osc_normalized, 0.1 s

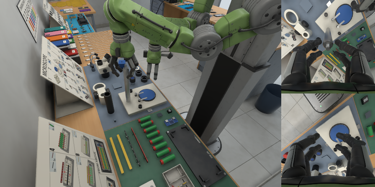R 319 -140 129, 2 0 -100, 55 84 1, 42, tips 19 -29 147, 18 29 147, -18 29 146, -18 -29 147. L 492 -90 227, 0 0 -100, -75 66 0, 34, tips 19 25 147, 18 -25 147, -18 -25 146, -18 24 147. Base. Camera 649 419 614, -30 -65 -70, -91 42 0

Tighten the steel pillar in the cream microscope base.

[0.000, 0.000, 0.000, 0.000, 0.000, 0.000, 0.33, 0.000, 0.000, 0.000, 0.000, 0.000, 0.000, 0.000, 0.000, 0.000, 0.000, 0.000, 0.000, -0.023, 0.009, 0.001, 0.005, -0.006, 0.342, 0.51, 0.000, -0.011, 0.000, 0.000, 0.013, 0.000, 0.000, 0.000, 0.000, 0.000, 0.000, 0.000, 0.000, 0.000, 0.000]
